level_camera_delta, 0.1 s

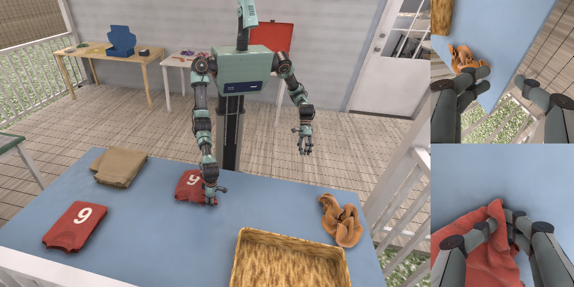R -11 962 790, 1 100 5, -22 5 -97, 1, tips 0 -14 146, 12 5 148, -12 4 148. L 504 799 1011, -5 80 -60, -17 59 79, 32, tips 0 25 145, 12 -24 147, -12 -24 147. Base. Camera 1761, 1 59 81, 100 -1 0

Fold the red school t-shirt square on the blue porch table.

R500502501500500500499t500535478i500472483m500474483 L500500500500500500501t500500501i500500500m500500500 B500500500
